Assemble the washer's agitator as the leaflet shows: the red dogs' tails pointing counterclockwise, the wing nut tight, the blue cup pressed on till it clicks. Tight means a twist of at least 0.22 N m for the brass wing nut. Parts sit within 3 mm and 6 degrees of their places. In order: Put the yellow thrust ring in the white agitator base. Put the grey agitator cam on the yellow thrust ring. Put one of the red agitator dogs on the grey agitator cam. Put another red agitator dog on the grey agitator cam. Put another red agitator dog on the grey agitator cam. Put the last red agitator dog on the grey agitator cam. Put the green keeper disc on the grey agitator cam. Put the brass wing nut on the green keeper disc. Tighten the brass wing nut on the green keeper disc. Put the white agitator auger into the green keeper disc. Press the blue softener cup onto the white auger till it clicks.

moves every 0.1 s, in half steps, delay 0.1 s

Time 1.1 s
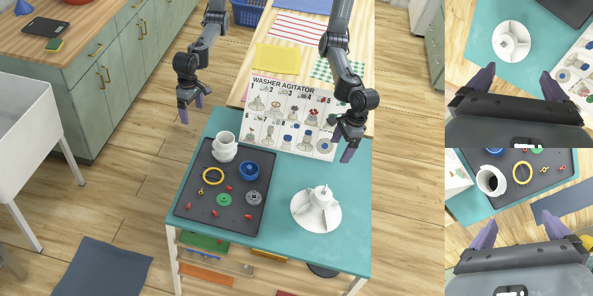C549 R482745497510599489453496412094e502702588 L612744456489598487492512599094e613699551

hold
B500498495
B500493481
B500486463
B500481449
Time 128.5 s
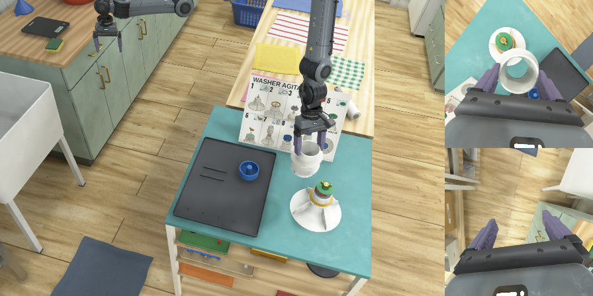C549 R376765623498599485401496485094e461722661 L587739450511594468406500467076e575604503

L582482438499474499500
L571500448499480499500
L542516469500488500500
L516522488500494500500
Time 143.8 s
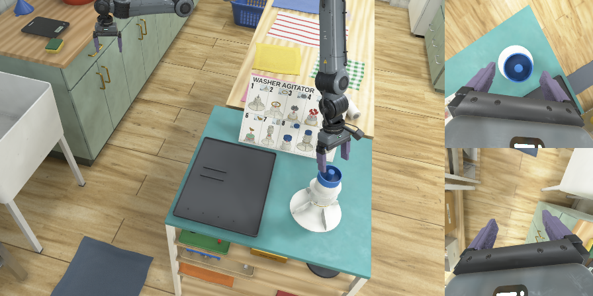C549 R376765623498599485401496485094e461722661 L603739440519593469415500447094e579611502

L490454515
L495478507
L499494501
hold
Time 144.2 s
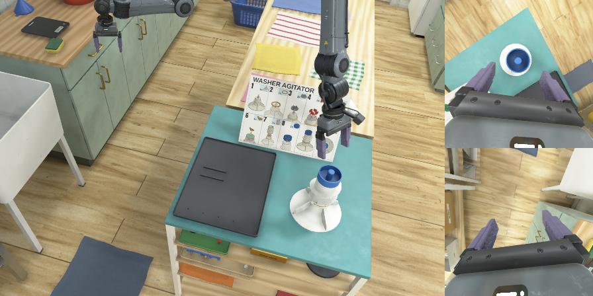C549 R376765623498599485401496485094e461723661 L601729443519593469415500447094e579602508

hold
hold
hold
hold
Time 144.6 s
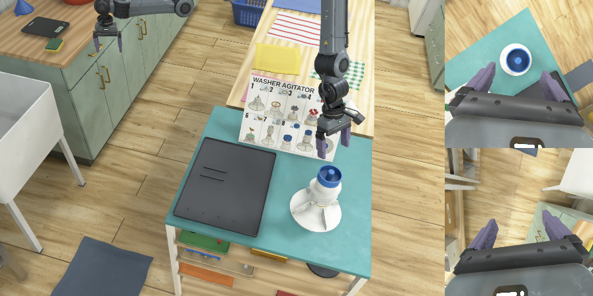C549 R376765623498599485401496485094e461723661 L601729443519593470415500447094e579602508

hold
hold
hold
hold
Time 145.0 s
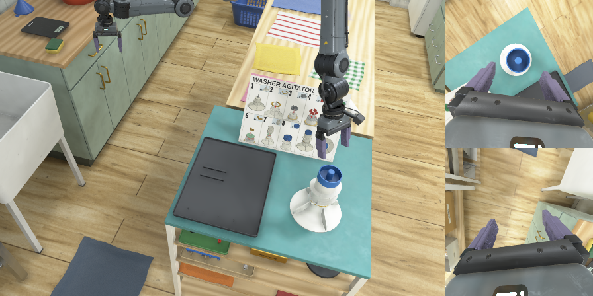C549 R376765623498599485401496485094e461723661 L601729443519593470415500447094e579602508

done
